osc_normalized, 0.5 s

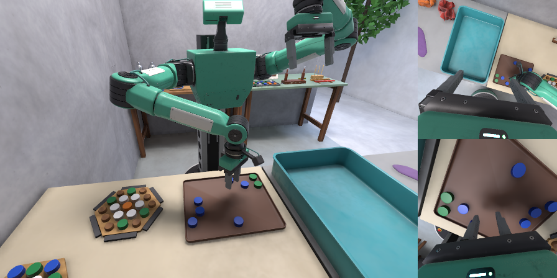R 616 -159 845, -1 0 -100, 53 -85 0, 38. L 620 59 1230, 39 1 -92, -4 -100 -3, 110. Base. Camera 1081 -391 1313, -83 26 -50, 30 95 -1

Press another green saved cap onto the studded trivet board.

[-0.033, 0.586, -0.082, 0.011, -0.003, 0.251, 0.30, 0.000, 0.005, 0.000, 0.000, 0.000, 0.000, -1.00, 0.000, 0.000, 0.000]
